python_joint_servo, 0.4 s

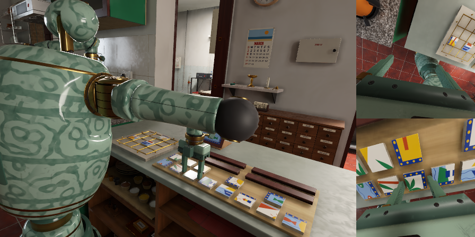R joints 104 89 -112 136 -131 91 28, 330 -364 29, 0 0 -100, -12 -99 0, 59. L joints 147 64 -108 117 163 -127 98, 400 304 294, 0 0 -100, 0 -100 0, 110. Torso joints 256. Base. Camera -278 -662 413, 82 50 -26, 53 -84 6
right.servo_j([1.815, 1.551, -1.955, 2.369, -2.292, 1.596, 0.492])
right.gripper.move(0.059)
left.servo_j([2.564, 1.117, -1.890, 2.039, 2.848, -2.225, 1.712])
left.gripper.move(0.110)
torso.move(0.256)
base.move(0.000, 0.000, 0.000)

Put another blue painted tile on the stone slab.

right.servo_j([1.804, 1.548, -1.961, 2.364, -2.297, 1.580, 0.502])
